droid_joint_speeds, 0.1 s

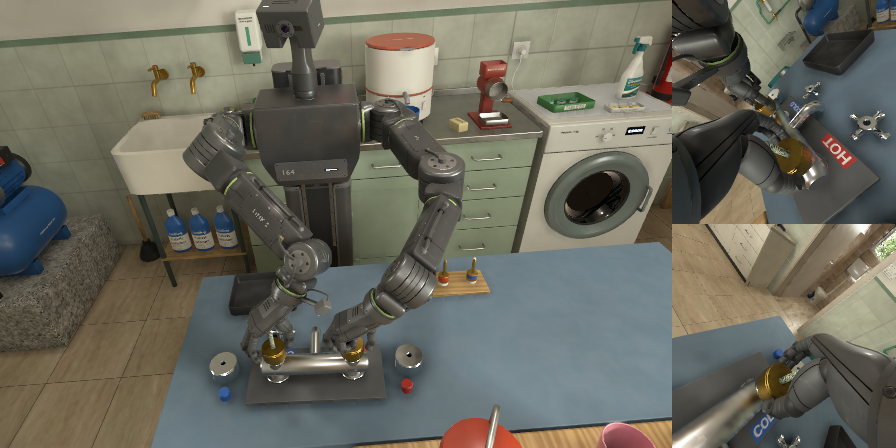R joints 108 -3 -136 63 98 -81 126, 618 -76 93, 0 0 -100, 38 -92 0, 49, tips 12 8 104, 20 70 106, 5 70 105, -8 34 56, -18 33 50. L joints 87 19 -94 48 127 -71 -74, 621 76 94, 0 0 -100, 8 100 0, 48, tips 12 -8 104, 20 -69 105, 5 -70 105, -8 -34 55, -18 -33 50. Torso joints 679. Base. Camera 1136 67 735, -82 -1 -57, 3 100 -6

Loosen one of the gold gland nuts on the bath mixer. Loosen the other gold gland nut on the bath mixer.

[-0.01, -0.02, -0.02, -0.03, 0.03, 0.01, -0.02, 0.41, 0.000, 0.000, 0.000, 0.000, 0.000, 0.000, 0.000, 0.000, 0.000, 0.000, 0.000, 0.000, 0.000, 0.000, 0.000, -0.01, -0.02, 0.00, -0.05, 0.01, -0.02, -0.02, 0.40, 0.000, 0.000, 0.000, 0.000, 0.000, 0.000, 0.000, 0.000, 0.000, 0.000, 0.000, 0.000, 0.000, 0.000, 0.000, 0.000, 0.000, 0.000, 0.00]
